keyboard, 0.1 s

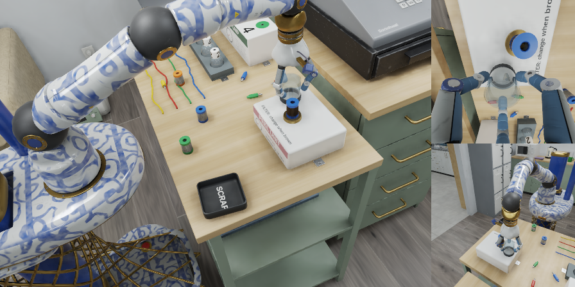R 109 645 759, 1 100 -1, -98 1 19, 54, tips 0 -36 147, 30 16 146, -32 17 146. Base. Camera 1608, -11 74 66, 99 15 0

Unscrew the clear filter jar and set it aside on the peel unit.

> r15 s1 z6 thumb 0 -3 0 index 3 2 0 middle -2 2 0
